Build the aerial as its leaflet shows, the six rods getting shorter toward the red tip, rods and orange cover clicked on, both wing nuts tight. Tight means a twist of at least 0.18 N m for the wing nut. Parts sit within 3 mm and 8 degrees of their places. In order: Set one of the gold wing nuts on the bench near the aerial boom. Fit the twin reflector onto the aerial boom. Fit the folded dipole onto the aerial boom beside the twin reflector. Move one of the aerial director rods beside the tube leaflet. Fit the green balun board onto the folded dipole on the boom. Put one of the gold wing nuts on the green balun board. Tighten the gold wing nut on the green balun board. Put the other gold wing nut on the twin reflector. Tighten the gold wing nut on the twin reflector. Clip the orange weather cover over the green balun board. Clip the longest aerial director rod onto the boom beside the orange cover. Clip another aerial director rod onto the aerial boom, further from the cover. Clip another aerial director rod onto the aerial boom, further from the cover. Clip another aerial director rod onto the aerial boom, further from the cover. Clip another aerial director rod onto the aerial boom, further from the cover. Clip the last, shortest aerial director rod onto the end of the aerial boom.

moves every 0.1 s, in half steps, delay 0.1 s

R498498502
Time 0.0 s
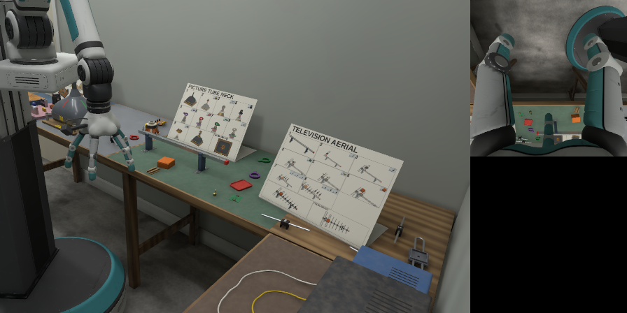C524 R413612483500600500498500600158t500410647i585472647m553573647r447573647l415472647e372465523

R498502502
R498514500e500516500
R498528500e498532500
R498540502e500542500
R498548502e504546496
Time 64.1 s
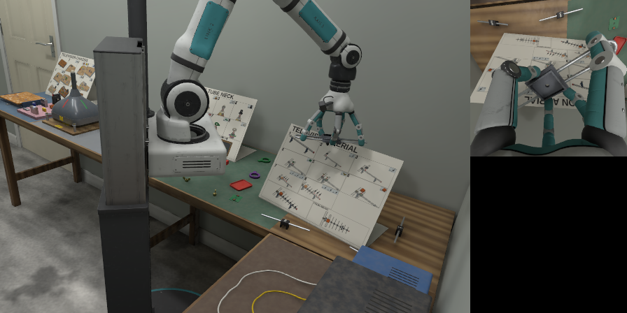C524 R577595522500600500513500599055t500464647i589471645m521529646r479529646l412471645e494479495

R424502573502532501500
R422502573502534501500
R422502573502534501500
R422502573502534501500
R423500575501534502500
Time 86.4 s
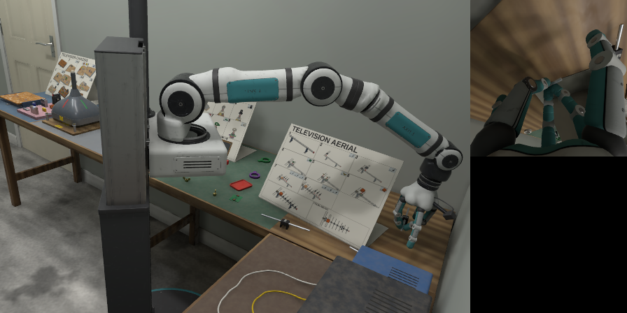C524 R639646482485598509415482549003t500491647i589471645m506508647r494508647l411471645e555543481

R490408478
R487398475
R483394474
R481394473499498498500
R478394475497500495500
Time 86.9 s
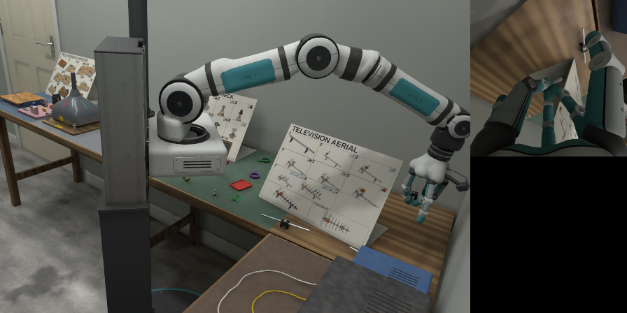C524 R636622476485599509414483549003t500491647i589471645m506508647r494508647l411471645e550528479

R475394480495502494500
R469398486495502494500
R452408507497508497500
R435424529499514498500
R426450551498516499500
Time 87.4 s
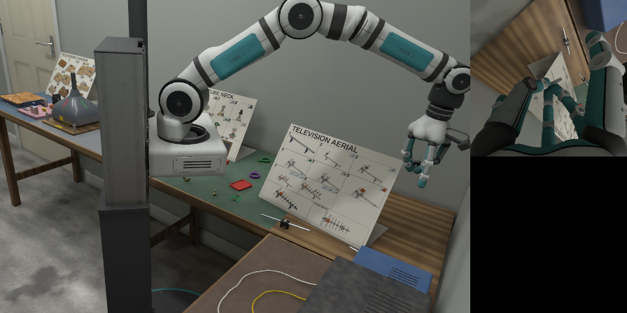C524 R626595474491599506416489553003t500491647i589471645m506508647r494508647l411471645e536506479

R422474566499518502500
R422490573502520501500
R421496575502520501500
R419498576499522502500
R421500576499522502500
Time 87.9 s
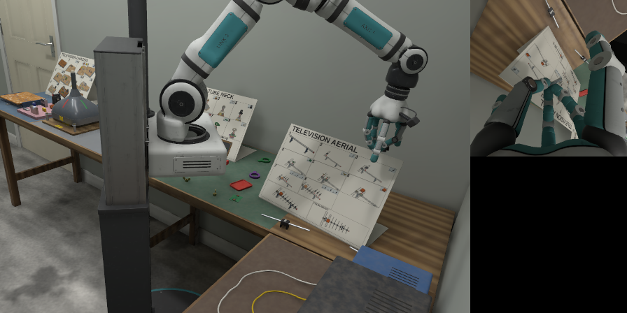C524 R605590493493599507427490568003t500491647i589471645m506508647r494508647l411471645e517489486

R421500575502524501500
R421498575502524501500
R421498575502524501500
R421498575502526501500
R421498575500526500500
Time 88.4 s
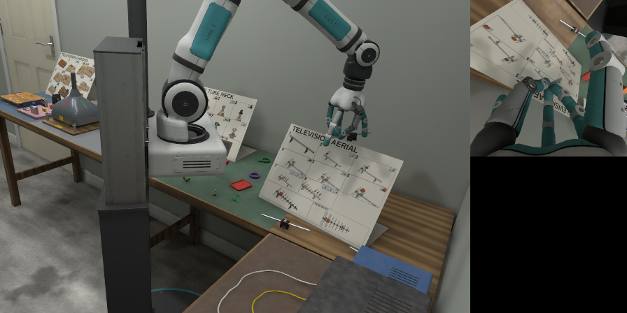C524 R583590515495599509446490583003t500491647i589471645m506508647r494508647l411471645e500480492

R421498575499526502500
R421500575501528502500
R422500573502528501500
R422498573502528501500m495493495r505495496
R421498575502528501500
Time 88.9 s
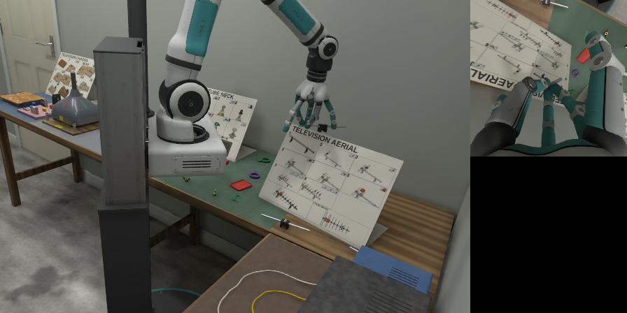C524 R562590536497600509469490595003t500491647i589471645m506508647r494508647l411471645e485476494

R421500575502528501500
R421498575502528501500
R424498573502528501500
R424498573501528502500
R421500575501528502500
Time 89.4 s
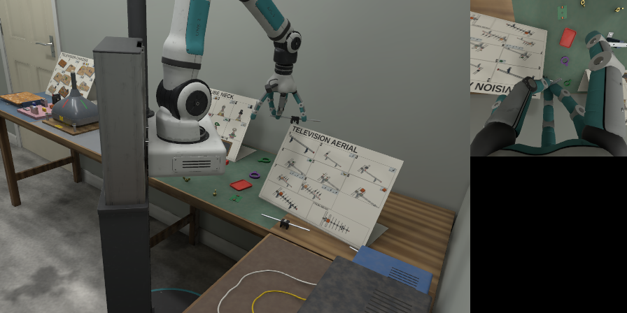C524 R540591558500600510496490599003t500491647i589471645m506508646r494508647l411471645e476475493

R423500577502526501500
R425506576502526501500
R427512576504526501500
R429522577504526501500
R431530576502526501500
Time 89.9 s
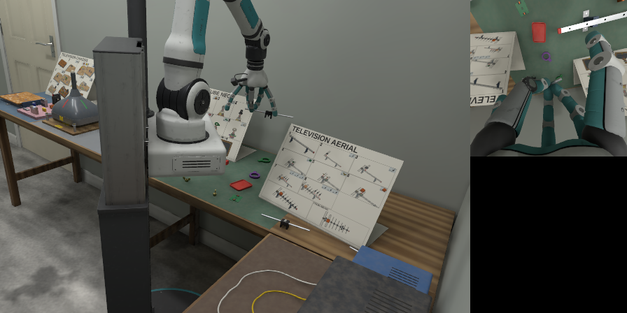C524 R517594582503599510525490596003t500491647i589471645m506508646r494508647l411471645e475476500

R435538577504524501500
R438546575506522502500
R441552572506522500500
R441554572505522497500
R441556572505520497500
